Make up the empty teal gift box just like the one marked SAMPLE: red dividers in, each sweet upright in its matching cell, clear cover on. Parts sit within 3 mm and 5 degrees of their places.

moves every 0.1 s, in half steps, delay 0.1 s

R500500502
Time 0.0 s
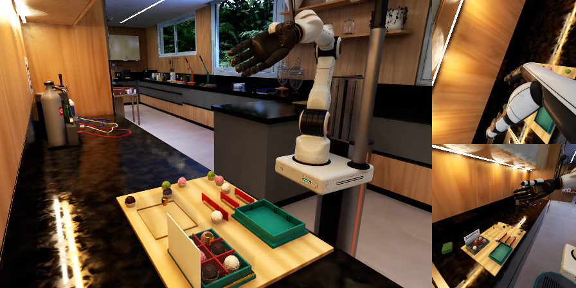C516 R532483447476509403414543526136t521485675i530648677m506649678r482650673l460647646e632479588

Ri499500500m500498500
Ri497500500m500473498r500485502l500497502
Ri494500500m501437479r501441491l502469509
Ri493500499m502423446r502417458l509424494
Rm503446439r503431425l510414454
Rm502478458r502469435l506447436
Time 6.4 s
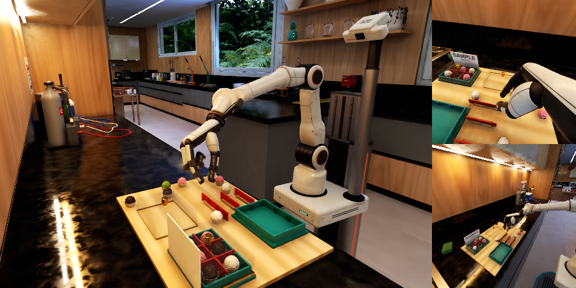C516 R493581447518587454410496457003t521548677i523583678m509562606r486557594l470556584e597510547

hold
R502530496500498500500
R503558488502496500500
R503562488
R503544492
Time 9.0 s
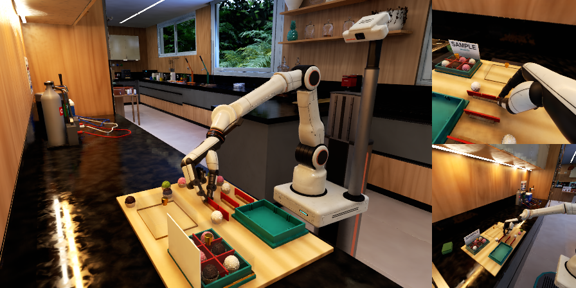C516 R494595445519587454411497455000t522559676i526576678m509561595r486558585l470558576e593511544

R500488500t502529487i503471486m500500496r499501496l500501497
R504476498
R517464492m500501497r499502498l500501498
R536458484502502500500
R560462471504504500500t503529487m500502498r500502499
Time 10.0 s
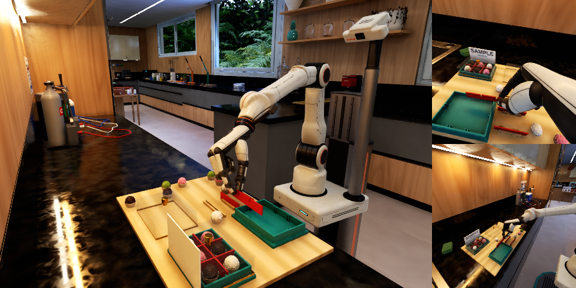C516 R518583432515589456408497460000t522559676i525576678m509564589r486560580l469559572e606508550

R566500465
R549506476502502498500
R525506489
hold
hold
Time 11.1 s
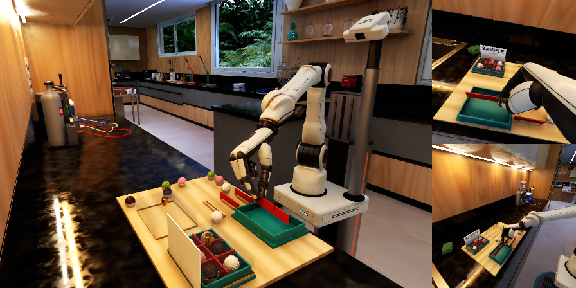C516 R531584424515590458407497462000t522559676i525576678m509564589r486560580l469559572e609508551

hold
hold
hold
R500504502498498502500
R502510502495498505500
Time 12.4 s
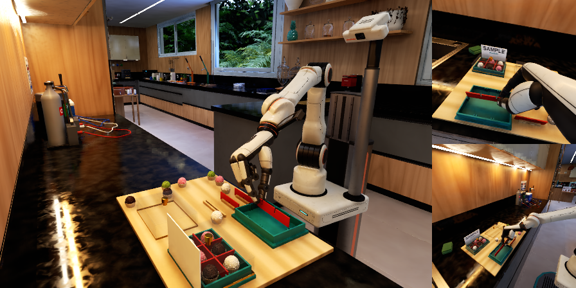C516 R531586425513589457408495461000t522559676i525576678m509564589r486560580l469559572e609508552

R500506502
R502506500500500500500
R502504498
R502506500498500500500
R500508504496500498500
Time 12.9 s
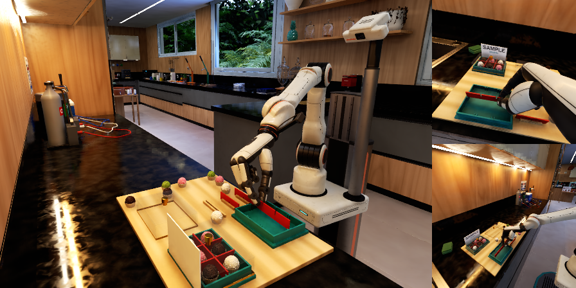C516 R531588424513589457408495461000t522559676i525576678m509564589r486560580l469559572e609508551

R499510506494500497500
R497508506494500497500
R500504504496500498500
hold
hold
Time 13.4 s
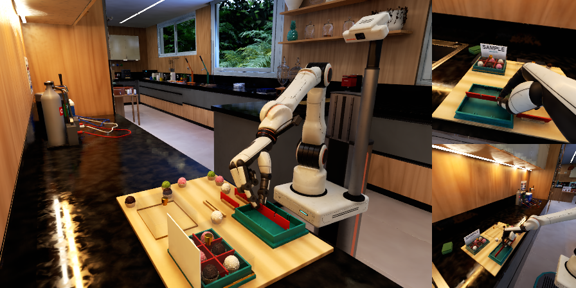C516 R531590425515587453408495461000t522559676i525576678m509564589r486560580l469559572e609508551

R500498502
R500500502
R500506502
R500514502
R500514502
R500510502t504522492i502478491
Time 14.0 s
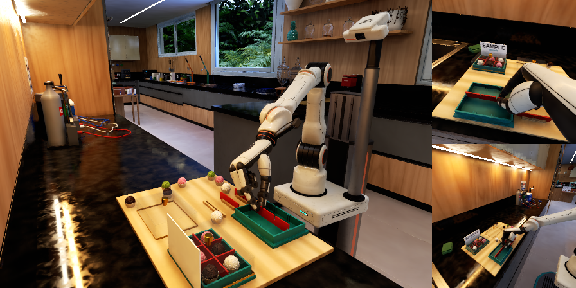C516 R531593425515587453408496461000t522559676i525576678m509564589r486560580l469559572e608508551

R500504502t501508497i500492497
Rt501500500i501500500
Rt501499500i501501500
Rt501499500i501502500
Rt500498500i500502500
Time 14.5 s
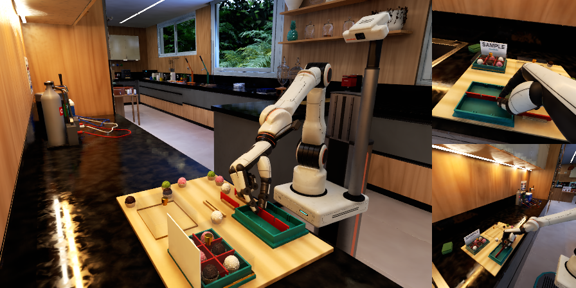C516 R531594425515587453408496461000t522556677i524578678m509564589r486560580l469559572e608508551

Rt500494500i500505500m500499503r500499502l500499502
Rt500493500i499506500r500498506l500500504
Rt500495500i499504500m500498510r500498505l501497507
Rm500499506r500498509l500499504
Ri499500500m500497507l501498506
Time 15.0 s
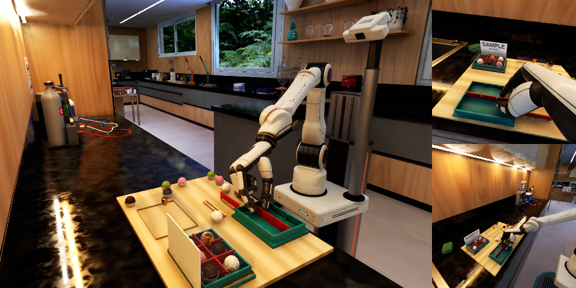C516 R531594425515587453408496461002t522549677i524584678m509562596r486558585l469557578e608508550

Rt499500500m500498505r500499506l501498504
Rm500499505l501498504
Rr500500502l500500502
Rm500501502l500500502
R502496502m500501502
R502486502m500501502
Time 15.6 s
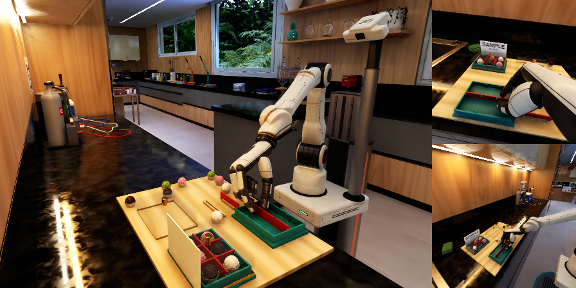C516 R531594425515587453408496461002t521549677i523584678m509560603r486557593l469556584e608508550

R499474506m500501502
R491462523
R485456547500498500500
R473462573500494500500
R467474593502492498500
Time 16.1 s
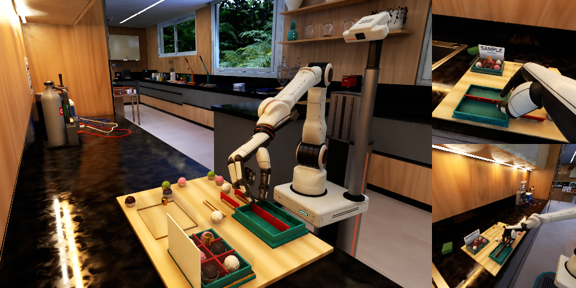C516 R529586429515587453408495461002t521549677i523584678m509561605r486557593l469555585e611508555

R462486598502492498500
R462492598502494500500
R468504581502496500500
R477508558502496500500
R488510531
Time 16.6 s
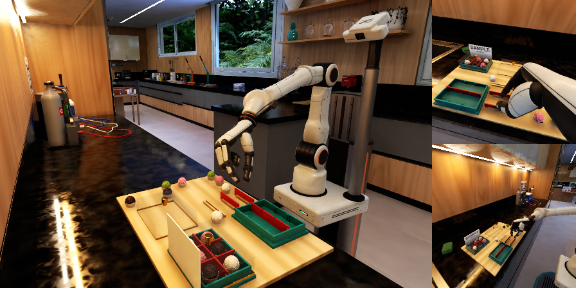C516 R520583454518587454410495456002t521549677i523584678m509561605r486557593l469555585e619508561

hold
hold
R500500502
R500502502
R500518498
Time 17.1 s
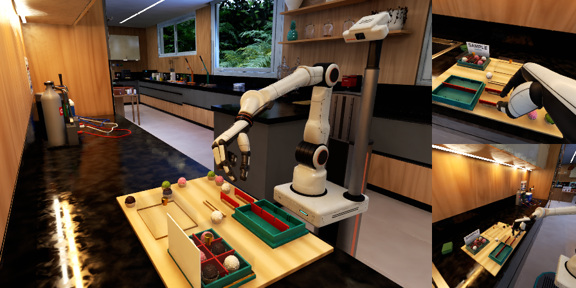C516 R519584457518588455411496455002t521549677i523584678m509561605r486557593l469555585e619508560

R501536494502500500500
R501544494
R502538496
R504526496
R504518498
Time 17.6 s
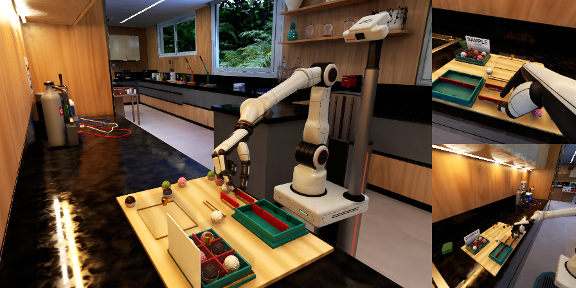C516 R519593456518588457411496455002t521549677i523584678m509561605r486557593l469555585e616508559

R502508500
hold
R500498502
Rt500505500i500496500
hold
Rt500505500i500495500
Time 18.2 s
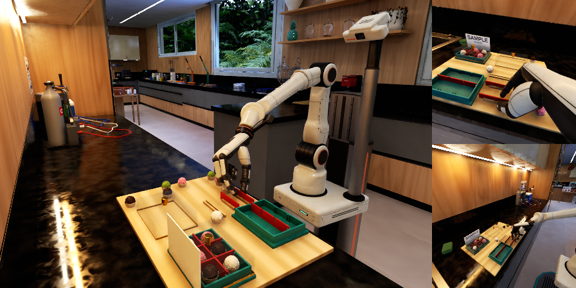C516 R519595456518588456411496455001t521550677i523583678m509561605r486557593l469555585e616508558

Rt500504500i500495500
Rt500504500i501495500
Rt500504500i501495500
Rt501505498i501494498
Rt502516494i503483493m500500496r500501497l501501497
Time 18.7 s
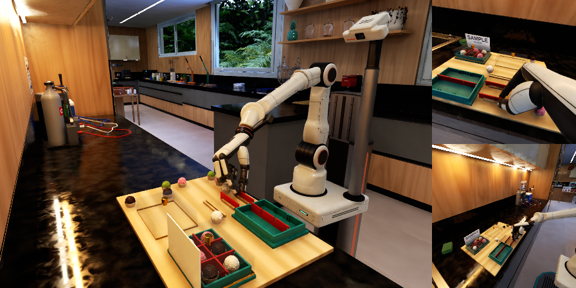C516 R519595456518588456411496455000t521556677i523577679m509561605r486557593l469555585e616508558

Rt503527488i505473487m500499495r500500496l501501496
Rt503530487i505471486r500500496
Rm500500495r500500496l501501496
R500494502m500500495r500500496
R500482502r500501496l501501497
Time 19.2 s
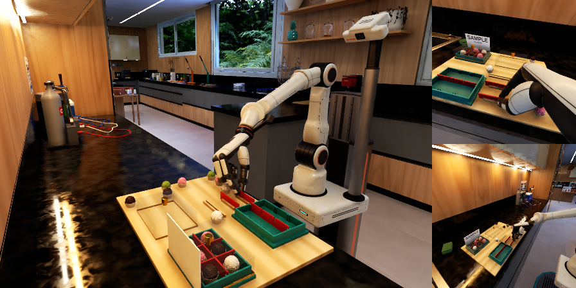C516 R519595456518588456411496455000t522558676i525575678m509561600r486557589l470556580e616508558

R500462502m500500496r500501496l500501497
R500442502t503529488m500500496r499501496l500501497
R511440493503498492500
R529454477510496483500m500501497r499501497l500501497
R542472467517496476500
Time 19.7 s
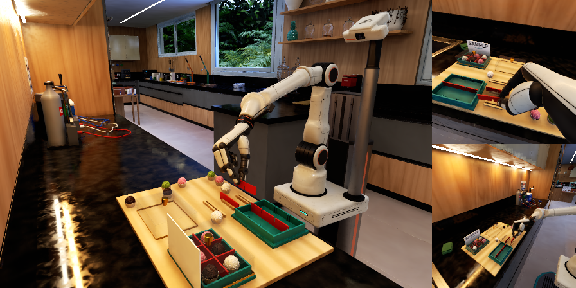C516 R520585455520588457411498455000t522558676i525575678m509561593r486558583l470558575e618508560

R548486467521500472500
R548492471526504471500m500502498r500502498l500500499
R541494477529506473500
R534492482531510479500
R528494485530514483500
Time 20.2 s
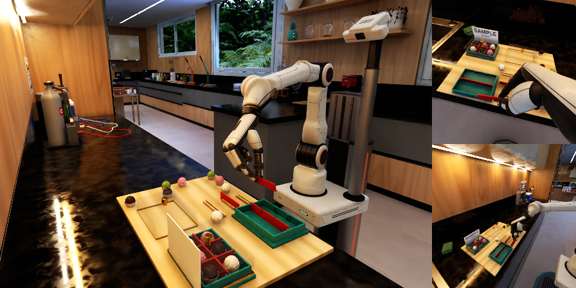C516 R533580448540588474413528460000t522558676i525575678m509564590r486560580l469559572e610508554

R523494489530518485500
R517494490531522490500
R513494489531524496500
R509494491528524499500
R505494491526526503500
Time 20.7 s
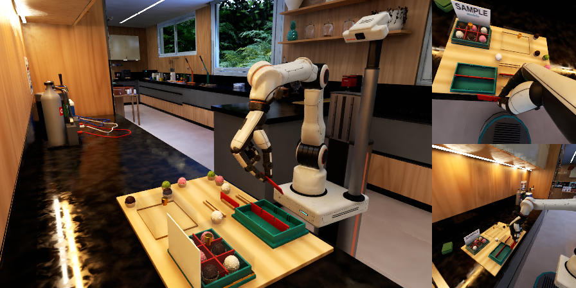C516 R539578445545588489411544488000t522558676i525575678m509564589r486560579l469559572e603509543

R503494490523528507500
R501496488521530509500
R499496488519530510500t505529488r500501500
R499496488516528514500
R500494486514530516500
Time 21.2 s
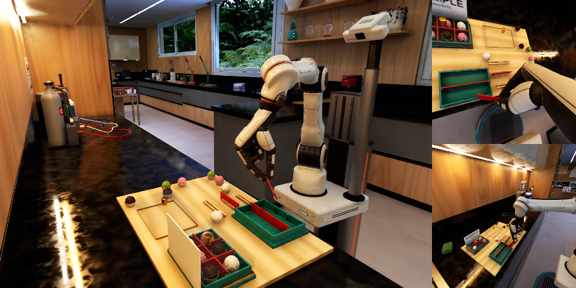C516 R538577443537593495410537521000t522558676i525575678m509564589r486560579l469559572e599512533

R500494484512530518500
R500496484512530519500
R500498484508530521500
R500498482506530521500
R502496482503528523500
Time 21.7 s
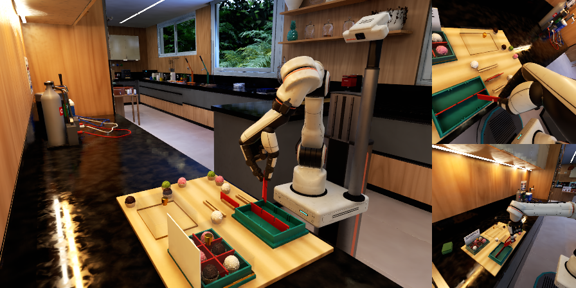C516 R537576438518598497415518550000t522558676i525575678m509564589r486561580l469559572e598515523

R504496482501528522500
R506496483499528524500
R506498481497528524500
R509498479495526524500
R510498479495526526500
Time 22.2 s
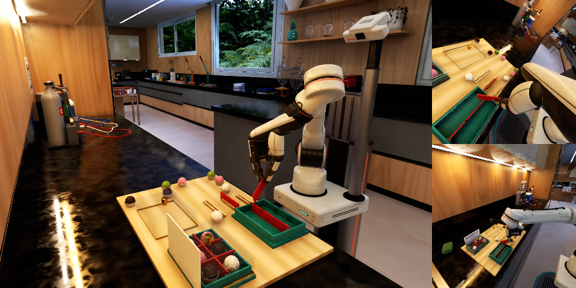C516 R536575433495600495430500571000t522558676i525575678m509564589r486561580l469559572e599519514

R512498481493526525500
R514498482491526525500
R516498482489524527500
R516498480487524527500
R514512484490520521500
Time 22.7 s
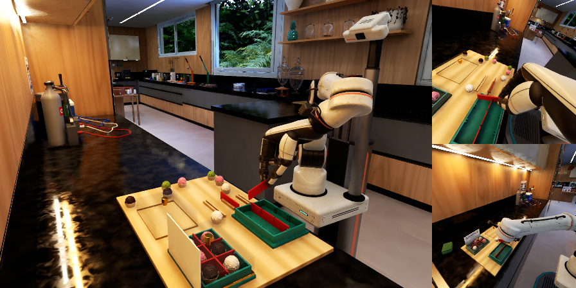C516 R538574426469595491451491587000t522558676i525575678m509564589r486561580l469559572e601523507

R509538493495510509500
R504550500498502504500
R500540502
R502522502
R502510504500500498500
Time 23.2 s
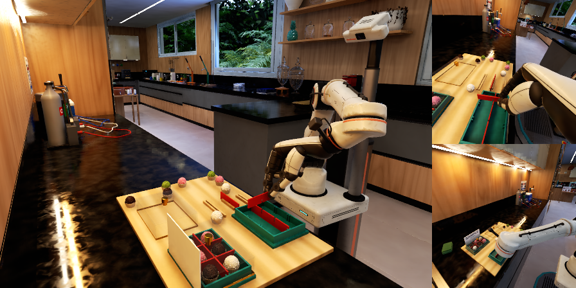C516 R539582424457590490460491591000t522558676i525575678m509564589r486561580l469559572e603525504

hold
hold
hold
R502506502496504496500
R502512502493506493500t506529488
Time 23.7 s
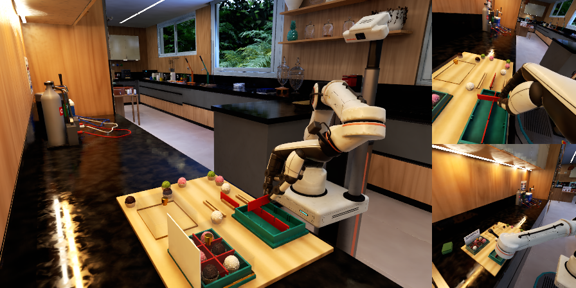C516 R540584424459590490460492591000t522558676i525575678m509564589r486561580l469559572e603525504

hold
R502500504
R502498502498500500500
R502498502
hold
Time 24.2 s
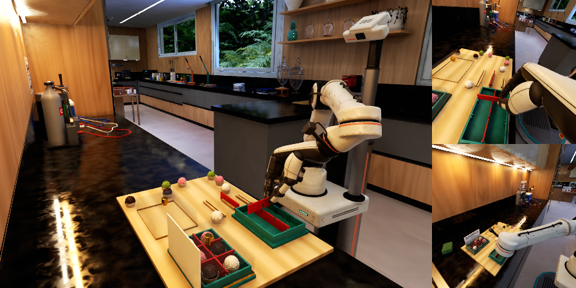C516 R540586424461591488462496593000t523558676i525575678m509564589r486561580l469559572e602525504

hold
hold
R500508504
R500516504
R498514502
R498504500498498500500
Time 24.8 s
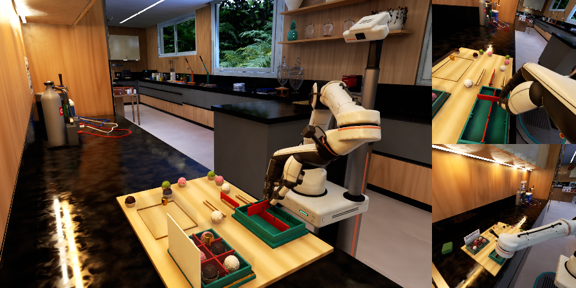C516 R540588424461591488462496593000t523558676i525575678m509564589r486561580l469559572e602525504

R500504502496498504500
R504506504495500507500
R505506505495500507500
R505502505
R504504504
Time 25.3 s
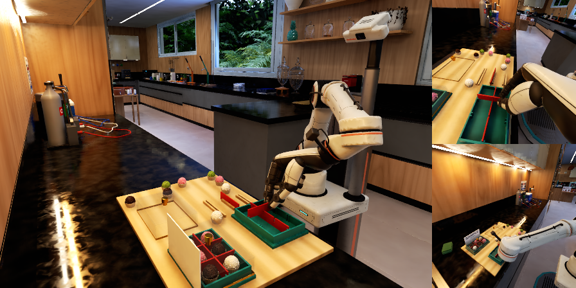C516 R540590424457589484462498592000t523558676i525575678m509564589r486561580l469559572e603524506

R502510504
hold
hold
hold
R500498502
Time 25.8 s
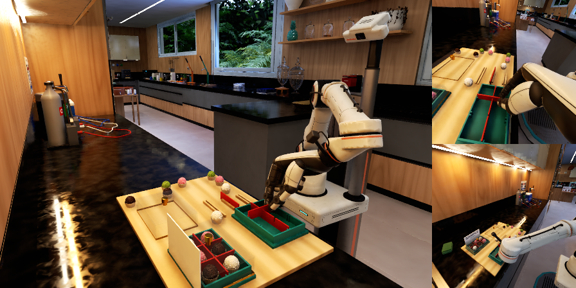C516 R540591424457589484462498592000t523558676i525575678m509564589r486561580l469559572e603523506

hold
R500504502
R500510502
R500512502
R502506504t505522492i502478491
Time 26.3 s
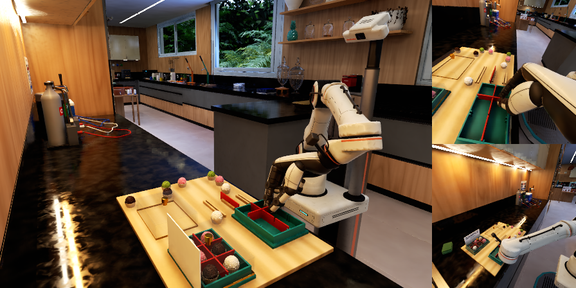C516 R540593424457589484462498592000t523558676i525575678m509564589r486561580l469559572e603524506

R502502504t502508497i501492497
Rt500499500i501500500
Ri501501500
R500500502t500499500i500502500
Rt500498500i500502500
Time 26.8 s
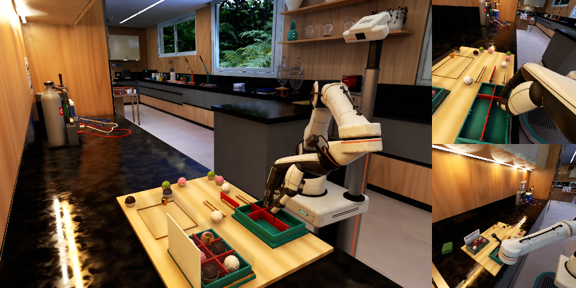C516 R540594424457589484462498592000t523556676i525577678m509564589r486561580l469559572e603524506

Rt500495500i500505500m500499502r500499502l500499502
Rt499494500i498506500m500501505r500500505
Rt499496500m500499506r500498505l501498507
Rm500499511r500497509l501499505
Ri499500500m500499506l502497505
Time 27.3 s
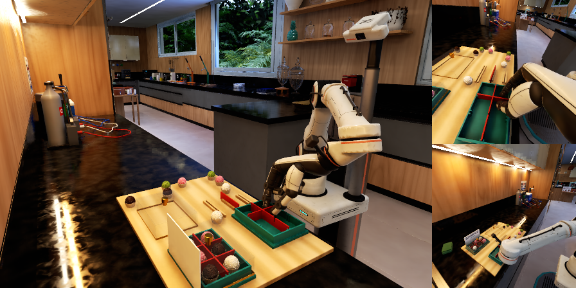C516 R540594424457589484462498592002t522550676i523584678m509563595r486559585l469557577e603524506

Rm499502505r500499507l501498504
Rm499500503r500500503l501498504
Rm500500503r500500503
Rl500501502
R500496502t500499500i500501500m500499502
R502486502l500501501
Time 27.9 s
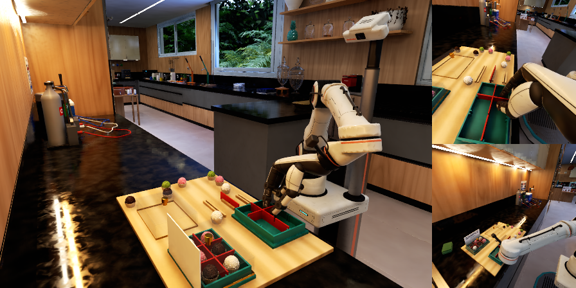C516 R540594424457589484462498592002t522550676i523583678m509563603r486557594l470555584e603524506

R500474504m500499502
R495466509500490502500
R484466516500478502500
R477470524500470502500
R472476529500464500500
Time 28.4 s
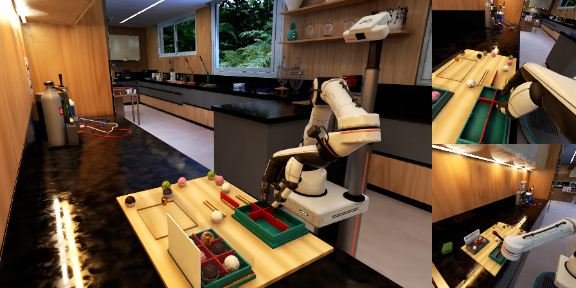C516 R539588425458589481454497589003t521549676i523584678m509562606r486557594l470556584e604520511

R472482529500462500500
R472484529498462502500
R471488527500462502500
R471488527500460502500
R473490527500462502500
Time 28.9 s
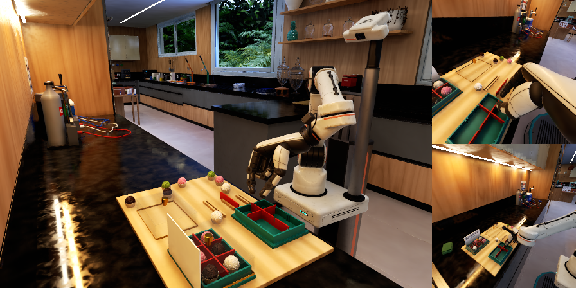C516 R531584431466588467426497568003t521549676i523584678m509562606r486557594l470556584e606511532

R473490527498462502500
R473492525498462502500
R473492525500462502500
R471492525500462502500
R471494527500462500500
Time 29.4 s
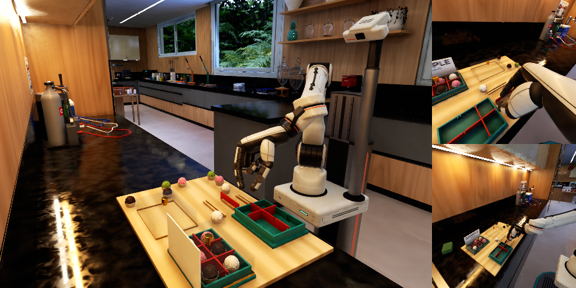C516 R524582437480588457407496537003t521549676i523584678m509562606r486557594l470556584e609508550

R471494527500462500500
R471494525498462502500
R471496523498464502500
R473496521498466500500
R476496519498470500500
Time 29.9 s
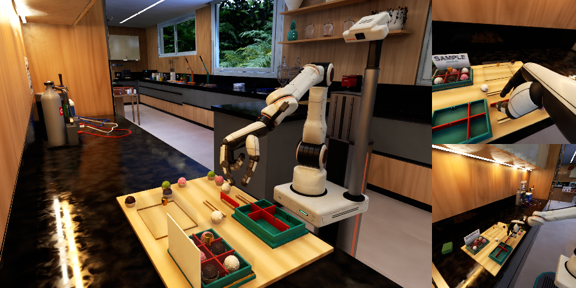C516 R518581442496588452400497502003t521549676i523584678m509562606r486557594l470556584e614508558

R476496519498474502500
R478498518500476502500
R478500518500476502500
R478502518498474500500
R476504517498474500500
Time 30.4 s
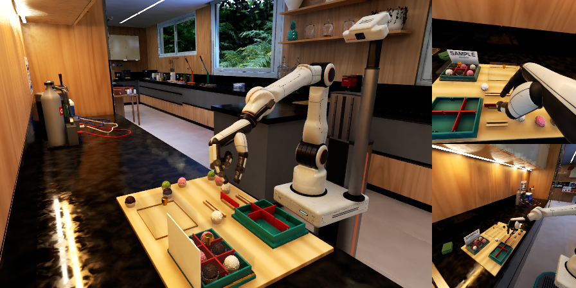C516 R512581447508588453403496476003t521549676i523584678m509562606r486557594l470556584e614508557

R476508515498476500500
R481514512498478500500
R489512509498484500500
R495506505498492500500
hold
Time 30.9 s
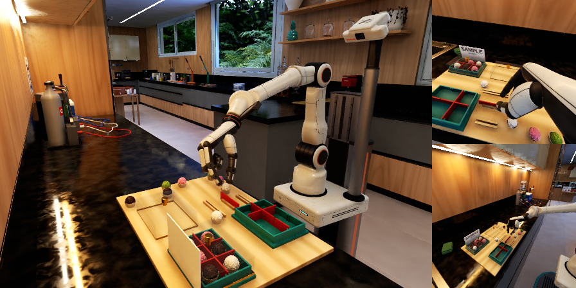C516 R507584450518587455410496456003t521549676i523584678m509562606r486557594l470556584e608508553

hold
hold
R504518498
R505538495502500500500
R505546493
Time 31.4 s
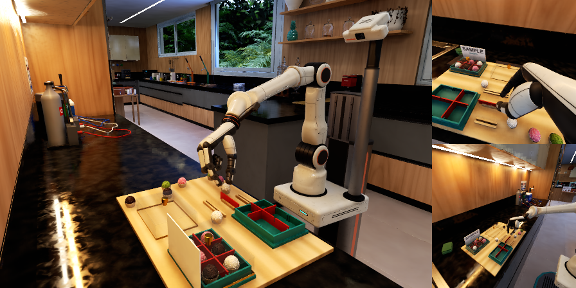C516 R507585450518587455411496455003t521549676i523584678m509562606r486557594l470556584e607508553

R505538495
R504526496
R502516498
R502508500
hold
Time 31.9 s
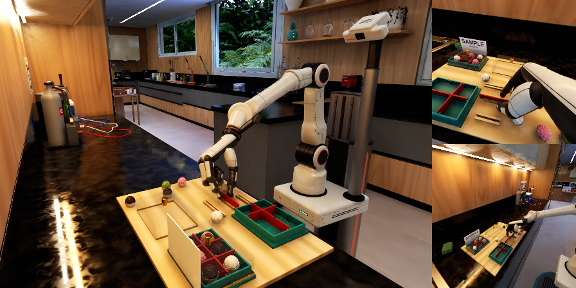C516 R508595448519588456411496455003t521549676i523584678m509562606r486557594l470556584e605508551

R500498502
Rt500502500i500497500
Rt500504500i500495500
Ri500495500
Rt500504500i501494500
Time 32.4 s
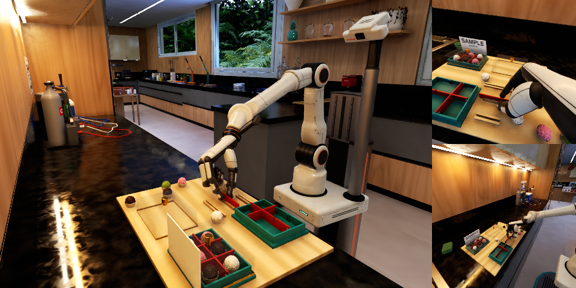C516 R508595448518588456411496455000t522551676i523581678m509562606r486557594l470556584e605508551

Rt500503500i501494500
Rt500503500i501495500
Rt500504500
Rt500505498i501493497m500500499r500500499
Rt502516494i503482492m500500496r500500496l501501497
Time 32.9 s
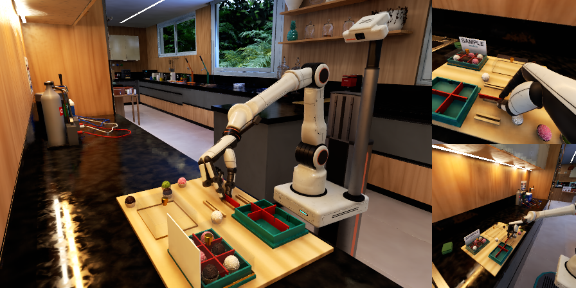C516 R508595448518588456411496455000t522555677i524576679m509562606r486557594l470556584e605508551

Rt503527489i505471487m500499495l501501496
Rt503529488i505470486m500500495r500500496
R502496502m500500495r500500496l501501496
R502486502m500500495r500500496
R502474502500502500500m500500496r500500496l500501497
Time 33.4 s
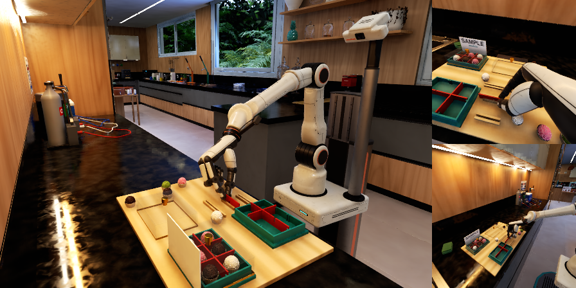C516 R508595448518588456411496456000t522556676i525574678m509562598r486557588l470557579e605508551

R506464499500512500500m500500496r499501496l500500497
R511458495500522500500m500500496r499501496l500501497
R515462492502526502500m500500496r500501496l500501497
R519472488502524502500
R520476486502522500500m500501497r500502498l500501498
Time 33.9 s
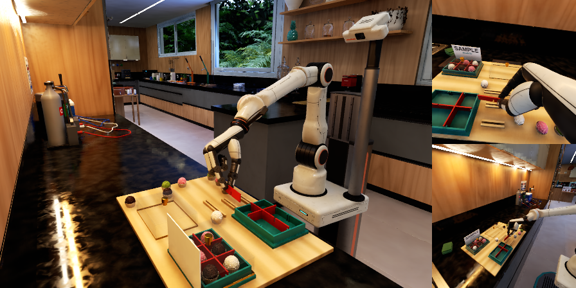C516 R510586447511588453405496470000t522556676i525573678m509562592r486558582l469559574e610508554

R520480486502524500500
R522484484502524502500m500502498r499502498
R524486483500524502500
R527486479500528500500
R531488475502532500500
